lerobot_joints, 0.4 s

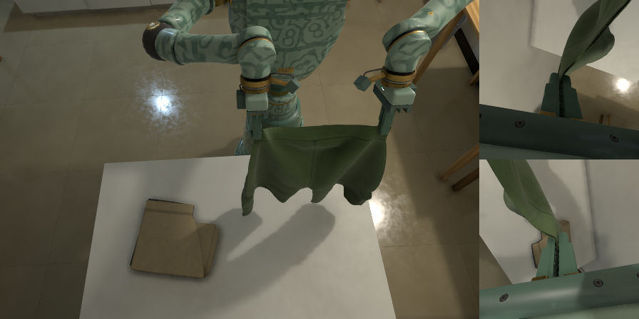R joints 101 28 -75 91 116 -119 11, 547 -124 556, 43 0 -90, 90 0 43, 3. L joints 134 32 -124 95 125 -77 -13, 547 187 556, 43 0 -90, -90 -1 -43, 3. Torso joints 479. Base. Camera 965 -146 1246, -45 -3 -89, 2 100 -4
{"right_j1.pos": 100.6, "right_j2.pos": 27.5, "right_j3.pos": -75.3, "right_j4.pos": 91.0, "right_j5.pos": 115.6, "right_j6.pos": -119.1, "right_j7.pos": 11.0, "right_grip.pos": 3, "left_j1.pos": 134.2, "left_j2.pos": 32.1, "left_j3.pos": -123.6, "left_j4.pos": 94.6, "left_j5.pos": 124.9, "left_j6.pos": -77.0, "left_j7.pos": -12.6, "left_grip.pos": 3, "t1.pos": 479.0, "forward.pos": 0.0, "left.pos": 0.0, "turn_left.pos": 0.0}

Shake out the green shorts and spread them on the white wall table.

{"right_j1.pos": 100.6, "right_j2.pos": 27.6, "right_j3.pos": -75.2, "right_j4.pos": 91.1, "right_j5.pos": 115.6, "right_j6.pos": -119.1, "right_j7.pos": 11.0, "right_grip.pos": 0, "left_j1.pos": 134.3, "left_j2.pos": 33.7, "left_j3.pos": -123.7, "left_j4.pos": 94.9, "left_j5.pos": 124.6, "left_j6.pos": -77.3, "left_j7.pos": -13.7, "left_grip.pos": 0, "t1.pos": 479.1, "forward.pos": 0.0, "left.pos": 0.2, "turn_left.pos": 0.0}
